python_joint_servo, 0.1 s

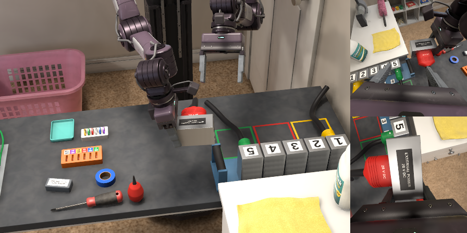R joints 41 -8 -2 69 33 -105 81, 641 -145 198, 9 24 -97, 96 -27 2, 55. L joints 17 0 -27 114 -7 -84 5, 562 1 298, 66 -24 -71, -47 -87 -14, 92. Torso joints 740. Camera 1694 -365 1191, -74 15 -65, 23 97 -4
right.servo_j([0.709, -0.141, -0.027, 1.200, 0.571, -1.832, 1.405])
right.gripper.move(0.055)
left.servo_j([0.291, -0.004, -0.479, 1.996, -0.118, -1.471, 0.084])
left.gripper.move(0.092)
torso.move(0.740)

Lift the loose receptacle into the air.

right.servo_j([0.758, -0.164, -0.052, 1.220, 0.653, -1.861, 1.515])
right.gripper.move(0.045)
left.servo_j([0.318, -0.011, -0.490, 1.996, -0.127, -1.451, 0.075])
